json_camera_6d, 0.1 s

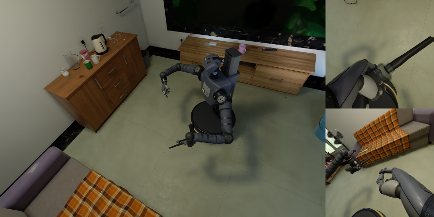R 84 -157 1712, 76 65 -3, -64 73 -24, 0, tips 32 78 95, 29 110 122, 5 40 64, -10 37 59, -22 37 55. L 227 292 1528, -6 -18 98, -35 -92 -19, 15, tips 16 -27 123, 21 -62 124, 4 -52 124, -13 -58 121, -27 -72 109. Base. Camera 1961, -15 -62 -77
{"right": {"position": [0.084, -0.157, 1.712], "rotation": [0.136, -0.202, -0.970, -0.640, 0.730, -0.242], "gripper": 0.000, "thumb": [0.032, 0.078, 0.095], "index": [0.029, 0.110, 0.122], "middle": [0.005, 0.040, 0.064], "ring": [-0.010, 0.037, 0.059], "little": [-0.022, 0.037, 0.055]}, "left": {"position": [0.227, 0.292, 1.528], "rotation": [-0.935, 0.354, 0.005, -0.349, -0.919, -0.186], "gripper": 0.015, "thumb": [0.016, -0.027, 0.123], "index": [0.021, -0.062, 0.124], "middle": [0.004, -0.052, 0.124], "ring": [-0.013, -0.058, 0.121], "little": [-0.027, -0.072, 0.109]}, "base": [0.000, 0.000, 0.000]}

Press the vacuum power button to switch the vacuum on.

{"right": {"position": [0.084, -0.158, 1.712], "rotation": [0.136, -0.203, -0.970, -0.640, 0.729, -0.242], "gripper": 0.000, "thumb": [0.033, 0.078, 0.094], "index": [0.029, 0.110, 0.121], "middle": [0.005, 0.040, 0.064], "ring": [-0.010, 0.037, 0.059], "little": [-0.022, 0.037, 0.054]}, "left": {"position": [0.228, 0.292, 1.527], "rotation": [-0.934, 0.356, 0.008, -0.352, -0.918, -0.186], "gripper": 0.000, "thumb": [0.016, -0.049, 0.117], "index": [0.021, -0.051, 0.121], "middle": [0.005, -0.048, 0.121], "ring": [-0.013, -0.054, 0.120], "little": [-0.027, -0.070, 0.109]}, "base": [0.032, 0.000, -0.001]}
